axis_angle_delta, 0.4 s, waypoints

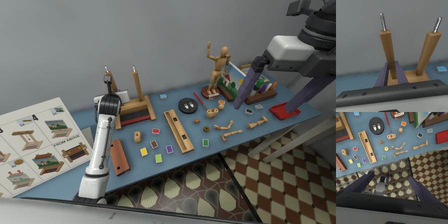R 407 -230 343, 0 0 -100, 0 -100 0, 128. L 613 318 154, 79 36 -50, 41 -91 0, 23. Base. Camera 146 7 607, 63 6 -78, 9 -100 0

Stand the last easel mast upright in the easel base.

right position: 0.1 0.1 -0.1
left position: -0.1 0.0 -2.0; rotation: -0.37 0.92 -0.13 0.2; gripper: 0.0
base: 0.0 0.0 0.0
